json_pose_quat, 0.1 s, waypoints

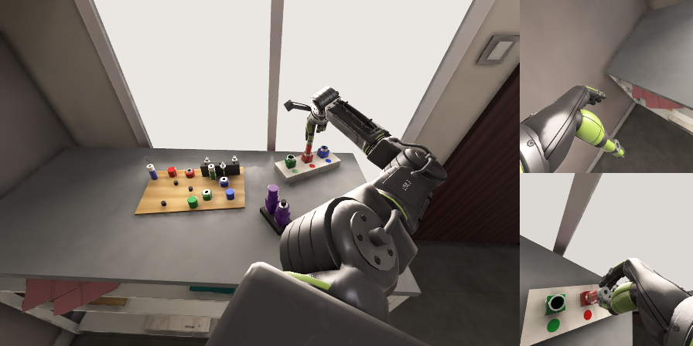R 209 -779 138, -1 -2 -100, 29 -96 2, 15, tips 15 30 125, 24 59 126, 6 62 125, -10 41 59, -22 40 54. L 580 111 231, 0 0 -100, -100 0 0, 96, tips 15 12 123, 21 -106 124, 4 -106 125, -13 -107 122, -28 -104 102. Base. Head -63 41. Camera 60 -78 575, 35 -67 -66, -89 -46 0
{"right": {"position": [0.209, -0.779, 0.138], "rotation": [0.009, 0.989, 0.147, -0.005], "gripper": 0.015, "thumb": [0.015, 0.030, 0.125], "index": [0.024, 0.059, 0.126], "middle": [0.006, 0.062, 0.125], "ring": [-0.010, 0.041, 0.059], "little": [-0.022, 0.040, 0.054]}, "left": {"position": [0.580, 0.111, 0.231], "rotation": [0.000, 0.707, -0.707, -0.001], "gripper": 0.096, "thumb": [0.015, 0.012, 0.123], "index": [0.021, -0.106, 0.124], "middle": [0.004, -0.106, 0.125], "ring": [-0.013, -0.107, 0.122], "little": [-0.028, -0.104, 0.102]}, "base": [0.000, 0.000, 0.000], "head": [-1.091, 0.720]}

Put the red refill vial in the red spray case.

{"right": {"position": [0.209, -0.779, 0.102], "gripper": 0.001, "thumb": [0.015, 0.036, 0.123], "index": [0.023, 0.055, 0.125], "middle": [0.006, 0.061, 0.124], "little": [-0.021, 0.040, 0.054]}, "head": [-1.090, 0.719]}
